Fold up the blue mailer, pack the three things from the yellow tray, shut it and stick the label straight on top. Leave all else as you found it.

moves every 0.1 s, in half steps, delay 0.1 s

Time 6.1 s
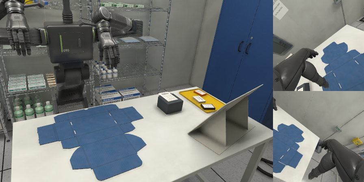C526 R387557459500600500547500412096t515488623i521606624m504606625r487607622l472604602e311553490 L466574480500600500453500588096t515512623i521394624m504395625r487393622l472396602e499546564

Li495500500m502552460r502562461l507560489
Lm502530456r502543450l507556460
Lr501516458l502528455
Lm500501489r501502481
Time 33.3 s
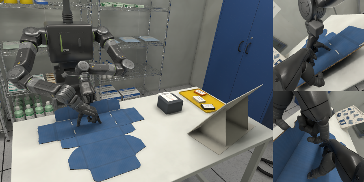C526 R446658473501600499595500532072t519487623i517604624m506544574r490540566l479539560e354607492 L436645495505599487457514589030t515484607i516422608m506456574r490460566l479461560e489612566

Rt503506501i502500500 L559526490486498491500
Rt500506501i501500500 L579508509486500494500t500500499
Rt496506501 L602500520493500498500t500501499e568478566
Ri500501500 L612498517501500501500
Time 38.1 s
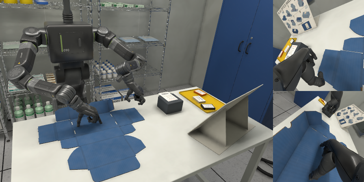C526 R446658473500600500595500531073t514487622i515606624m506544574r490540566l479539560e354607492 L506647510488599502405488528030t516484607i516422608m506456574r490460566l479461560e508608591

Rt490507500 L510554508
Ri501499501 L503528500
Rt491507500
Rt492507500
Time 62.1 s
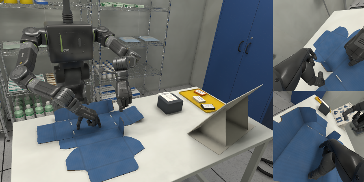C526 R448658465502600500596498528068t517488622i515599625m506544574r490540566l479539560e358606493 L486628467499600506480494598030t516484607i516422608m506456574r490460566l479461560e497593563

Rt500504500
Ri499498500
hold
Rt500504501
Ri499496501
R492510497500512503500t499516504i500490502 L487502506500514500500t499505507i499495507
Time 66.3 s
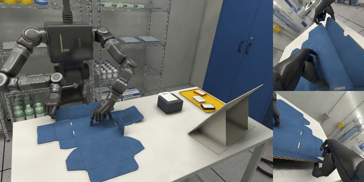C526 R400656477502596470506470405030t516516607i516578608m507544575r490540566l479539560e319623507 L460659480500600499580501560074t515514622i515394623m506456574r490460566l479461560e492609568

Li500508503
Lt500491503i500510503
Li500511503
Lt500490503i500512503
Lt500489503i500513503
R505500493 Li501513503
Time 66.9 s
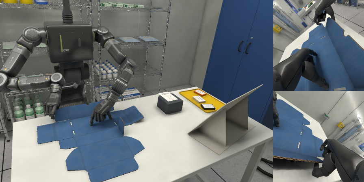C526 R399656477502596470506470405030t516516607i516578608m507544575r490540566l479539560e319623507 L460658480499600499580501560074t515515622i515395624m506456574r490460566l479461560e492609568

R506500483501502501500 Lt500488503
R508504471501508501500
R509508457500520500500 Lt500487504
R510508448500524500500 Lt500486504
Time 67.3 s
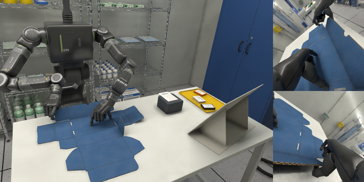C526 R400656474501596471504471404030t516516607i516578608m507544575r490540566l479539560e320623507 L460658480499600499580501560074t515515622i515396624m506456574r490460566l479461560e492609568

R511504447503518500500
R518504446507508502500 Lt501486504
R532500446508500503500e532486479 Lt501486504
R553484457510488502500
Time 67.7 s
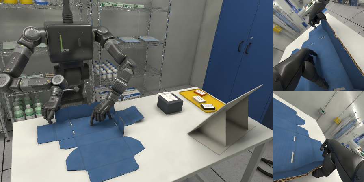C526 R402655465499596473493473404030t515516607i516578608m507544575r490540566l478539560e325623505 L460658480499600499580501560073t514514622i515396624m506456574r490460566l479461560e492609568

R571464474511478501500t501500500 Lt501485504
R576454501511478501500 Lt500485504
R577454528508488500500
R562470544504500502500 Lt500484504i500513503
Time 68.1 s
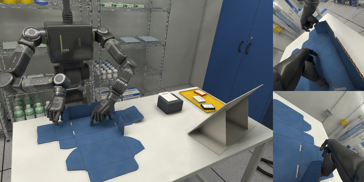C526 R413650460501598481504481402030t516516607i516578608m507544575r490540566l478539560e334619500 L460658480499600499580501560073t516514622i516396624m506456574r490460566l479461560e492609568

R546484548503510500500
R528498545500516500500e549510509
R515504543500522500500
R508510541500524500500 Lt500484504
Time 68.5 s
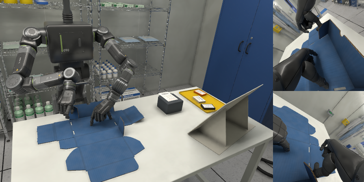C526 R423646469500599483500483401030t516516607i516578608m507544575r490540566l479539560e346621501 L460658480499600499580501560073t516513623i516396624m506456574r490460566l479461560e492609568

R504512540500524500500 Lt499483504i499513503
R501514534501518501500t501499500
R499512525
R508496488506504500500
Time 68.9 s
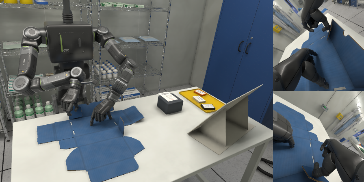C526 R423648477497598483485483403030t516516607i516578608m507544575r490540566l479539560e352624504 L460658480499600499580501560073t515513623i515395624m506456574r490460566l479461560e492609568

R519472437510508496500 Lt500483504
R503452402514514495500t500499500e514458465
R462448402519516494500
R416458417520516495500t499500500 Lt500482504
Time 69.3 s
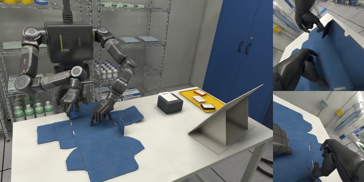C526 R425644469498599489480489403030t517516607i516578608m507544575r490540566l479539560e355621502 L460658480499600499580501560072t515513623i515395624m506456574r490460566l479461560e492609568

R390476435519516494500
R383504452517514495500
R387530462517514495500e406504507
R401552471517514495500e416508514
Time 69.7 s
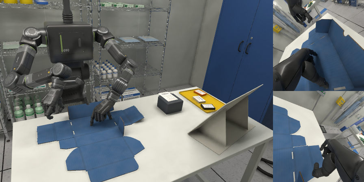C526 R406639457502600502469502405030t516516607i516578608m507544575r490540566l479539560e342618498 L460658480500600499580501560072t515513623i515395624m506456574r490460566l479461560e492609568

R419564479516514497500
R445572487516512497500 Li500513503
R469572493513510496500 Lt500482504
R486556496509508498500
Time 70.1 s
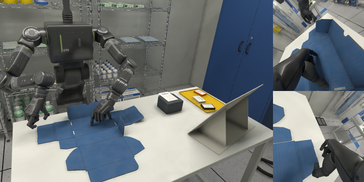C526 R390650453505599512461514409030t516516607i516578608m507544575r490540566l479539560e328620502 L460658480500600499580501560072t515513623i515396624m506456574r490460566l479461560e492609568

R496530498 Lt500481504
hold
hold
hold
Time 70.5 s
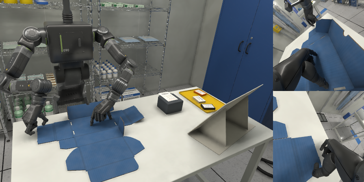C526 R387658453507598516458518411030t516516607i516578608m507544575r490540566l479539560e326622504 L460658480500600499580501560072t515513623i515395624m506456574r490460566l479461560e492609568

hold
hold
hold
Lt500482504
Li501513503
hold
Lt500483504
hold
Li500513503
Lt500484504
hold
Lt499484504
hold
hold
Lt499483504
hold
Li500513503
hold
hold
hold
Lt500482504
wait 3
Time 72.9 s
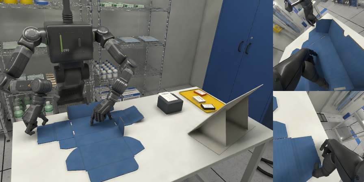C526 R387658453507598516458517411030t516516607i516578608m507544575r490540566l479539560e326622504 L460658480499600499580501560072t515513623i515396624m506456574r490460566l479461560e492609568

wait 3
R503508497
R506516497500498500500 L503532503
R509522498 Lt500483504
R509520498500498500500 L501532501
R515514502 Lt499483504
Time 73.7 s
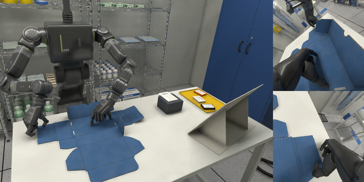C526 R388660453507598516459517410030t516516607i516578608m507544575r490540566l479539560e327623505 L460658480499600499580501560072t515513623i516396624m506456574r490460566l479461560e492609568

R522506507 Lt499483504
R528502510
R528502510
R525504507
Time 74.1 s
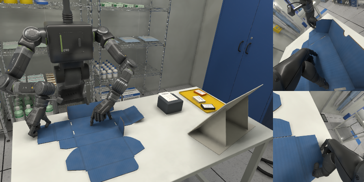C526 R390661454507599515459517411032t516516607i516581607m507544575r490540566l479539560e329624505 L460658479499600499580501560073t515514622i515397624m506456574r490460566l479461560e492609567

R521504505i501494500 Lt499483504i500512503
R518500502i501492500
R517492504i501490500
R520484504i501489499
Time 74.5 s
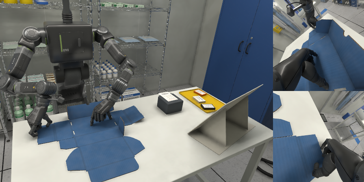C526 R391661455507599515457516411034t516516607i515585608m507544575r490540566l479539560e330624505 L460658479499600498580502560073t515514622i515398625m506456574r490460566l479461560e492609568

R521476505i502487498
R527470508i502485498
R529468511i502484497 Lt498482504
R535468514i503483496e518488487
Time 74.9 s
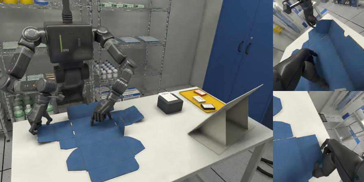C526 R392657455507599515457516411034t516516607i515585609m507544575r490540566l479539560e332623504 L460658479499600498580502560073t515515622i515398625m506456574r490460566l479461560e492609568

R539472516i503482496 Lt498483504
R546474518i503481496
R546478515i503481496
R533476483504496499500 Lt498484504
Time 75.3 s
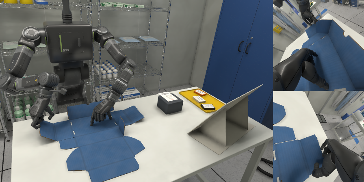C526 R396649456507599514457515411032t516516607i516581606m507544575r490540566l479539560e335621501 L460658479499600498580502560073t515515622i515398625m506456574r490460566l479461560e492610568

R515476443506500500500 Li501511502
R529478404501506499500i500497501 Lt498485503
R564498404501506499500i500501502
R590530424500506500500i499504502
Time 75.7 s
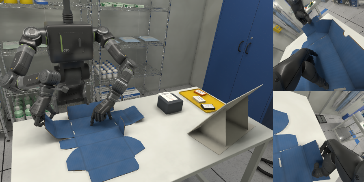C526 R400644450507599516457517411024t516516607i518565604m507544575r490540566l479539560e342616497 L460658479499600499580502560073t515514622i515397624m506456574r490460566l479461560e492609568

R594552449499506501500i499506501 Li501511503
R582566477i499506501m499500500 Lt498486504
R563562495497504500500i499507501
R534540502i499506501
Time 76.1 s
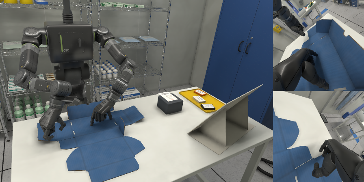C526 R417652436508598516453518414027t516516607i517572607m506544575r490540566l479539560e362611496 L460658479499600499580502560073t515514622i516397625m506456574r490460566l479461560e492609568

R514518501
hold
hold
Lt497485503
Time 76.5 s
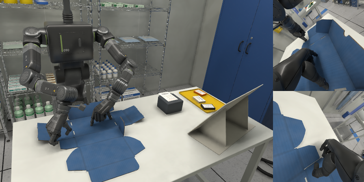C526 R422657437508599515452517414030t516516607i516577608m506544575r490540566l479539560e366611498 L460658479499600499580502560073t515514622i516398625m506456574r490460566l479461560e492609568

hold
R499502499
hold
Lt497486503
hold
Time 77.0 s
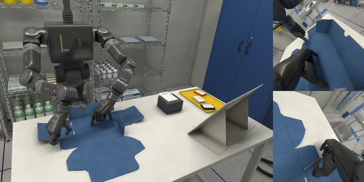C526 R421657437508599515452517414030t516516607i516578608m506544575r490540566l479539560e366611498 L460658479499600499580502560073t515514622i516398625m506456574r490460566l479461560e492609568

hold
hold
Li500511502
hold
Lt497487503
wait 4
R503510497 Lt497487503
R504518496 L501532504
R506524497 L501532501
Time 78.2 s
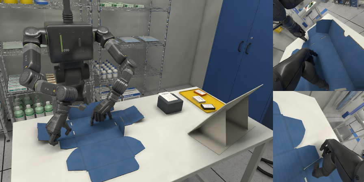C526 R421658437508599515452517414030t516516607i516578608m506544575r490540566l479539560e366611498 L460658479499600499580502560073t515515622i515398624m506456574r490460566l479461560e492609568

R507522499 Lt497488503
R513514502
R518506505
R522504507
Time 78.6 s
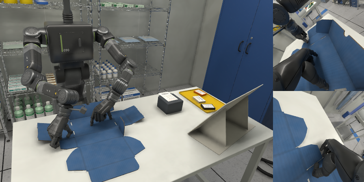C526 R423661437508599515452517414030t516516607i516577607m506544575r490540566l479539560e368612499 L460658479498600498580502560073t515515622i516398624m506456574r490460566l479461560e492609567

R524504508501500499500
R522506507
R518504505 Lt497488503
R515498505i501493500
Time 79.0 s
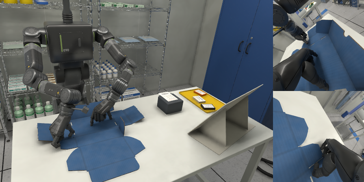C526 R425661438508599514450516415033t516516607i515583607m506544575r490540566l479539560e370611500 L460658479498600498580503560074t515516622i515399625m506456574r490460566l479461560e492610567

R515490505i501492500
R518480505i501490499
R521470505i502488498e506484492 Lt496488503
R528464510i502487498
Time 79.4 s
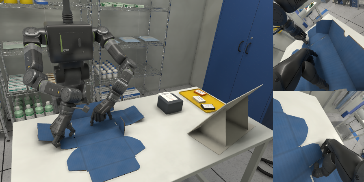C526 R425659438508599515450517415034t516516607i515585609m506544575r490540566l479539560e370611499 L460658479498600498580503560074t515516621i515399625m506456574r490460566l479461560e492610568

R532462514i502486497
R542464519i502485497
R548468524i503484497 Li502509502
R554478527i502484498 Lt496489502
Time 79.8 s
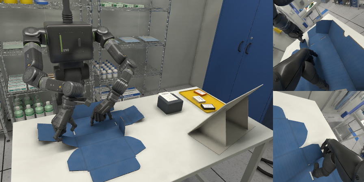C526 R428651439508599514450516415033t516516607i515583607m506544575r490540566l479539560e372607498 L460658479498600498580503560074t515516621i515400625m506456574r490460566l479461560e492610568

R555490528504492499500
R544506525506482500500i501491500
R526500514503470500500i500498500
R522504515500460500500i500501501 Lt495492502
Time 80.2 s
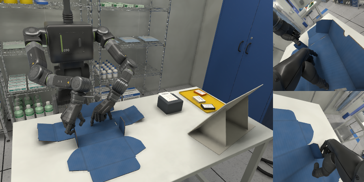C526 R438648444508598515455517413025t516516607i517568606m506544574r490540566l479539560e378605499 L460658479499600499580502560073t515514622i516398624m506456574r490460566l479461560e492609567

R527506518500458500500i499503501 Lt494492501
R533512521500458500500i499504501 Li501511503
R534518520501458499500i499505501
R530524518501458499500i499505501 Lt495492501
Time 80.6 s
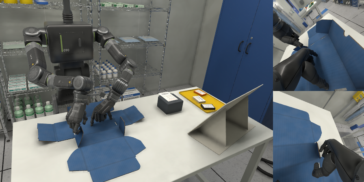C526 R442649447503599517476517404026t516516607i517571607m506544574r490540566l479539560e376607500 L460658479498600498580502560073t515515622i515398624m506456574r490460566l479461560e492609567

R523530514501458499500i499504501
R514534509500460500500i500503500
R508538506500460500500i500503500 Lt494493501
R504534502500462500500e478510496
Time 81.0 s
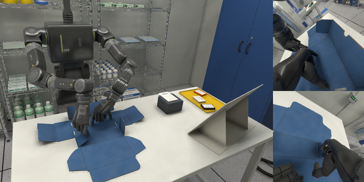C526 R447653451499598518504518402029t516516607i516576608m506544574r490540566l479539560e375610501 L460658479499600499580502560073t515514622i515398625m506456574r490460566l479461560e492609567

R500530500501466499500
R497518497501478499500
R499504499501486499500
R497464494499482499500
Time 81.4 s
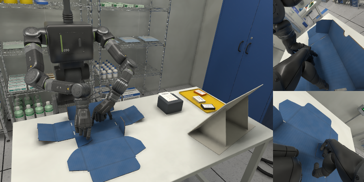C526 R447659451495599516529517406030t516516607i516577606m506544574r490540566l479539560e371611500 L460658479499600498580502560073t515515622i515399625m506456574r490460566l479461560e492609567

R491418487494472497500
R480384475492464494500
R469386469492462494500i500499500
R457394458493460495500
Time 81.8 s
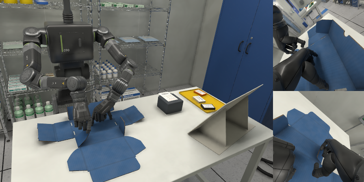C526 R446646450494599512545513411031t516516607i516579608m506544574r490540566l479539560e366609496 L460658479498600499580502560073t515515622i515399625m506456574r490460566l479461560e492609567

R451408452493462495500
R465442464496476496500
R484476482499490499500
hold
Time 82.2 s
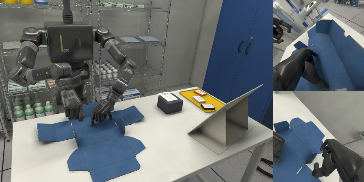C526 R437628442496600505564507424030t516516607i516578608m506544574r490540566l479539560e357602491 L460658479498600499580502560073t515515622i515399625m506456574r490460566l479461560e492609567

Li502510502
Lt496492501
hold
Lt497493501
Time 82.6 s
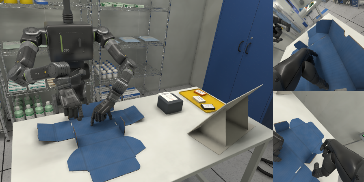C526 R437628442495600506565507424030t516516607i516578608m506544574r490540566l479539560e357602491 L460658479498600499580502561072t515515622i516399625m506456574r490460566l479461560e492609567

Lt495493501
Lt496493501
Lt497493501
hold
Li501510502
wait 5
Li500510502
hold
hold
hold
hold
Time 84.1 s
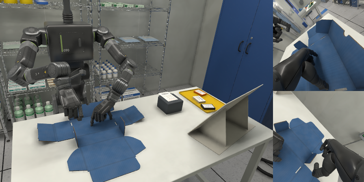C526 R437628442495600506565507424030t516516607i516578608m506544574r490540566l479539560e357602491 L460658479499600499580502560073t515515621i515398625m506456574r490460566l479461560e492609567

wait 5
Ri500500501
Rt501498505i500504507m500500506r500499502
Rt502490513i501514515m499506525r499499517l501497507
Rt501481516i502523515m498531545r497517544l500503531
Rt497477510i504521508m497554541r497547552l496531547
Rt499484503i505510501m498547524r498558535l492562534
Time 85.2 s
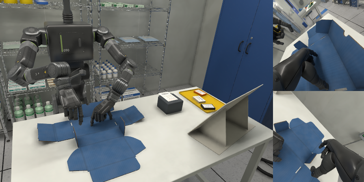C526 R437628442495600506565507424064t517501623i517600625m503560613r489546601l481538582e357602491 L460658479499600499580502560073t515515621i515398625m506456574r490460566l479461560e492609567

Rt499491499i503503499m502531505r500548510l493556512
Rm501515499r501523499l497535493
Rm501509499r500511498l500511495
Rl500507496
